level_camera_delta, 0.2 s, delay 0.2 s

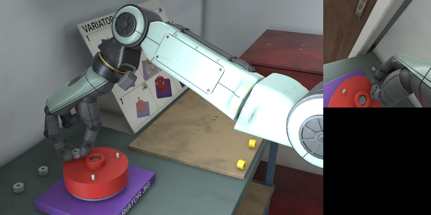R -164 385 619, 0 100 0, -100 0 1, 9, tips 19 42 148, 32 69 150, 8 71 149, -14 51 67. Camera 1278, 0 43 90, 100 0 0

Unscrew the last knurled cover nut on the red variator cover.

R499501501500431499491t502515495i498492497m500493497r500500500
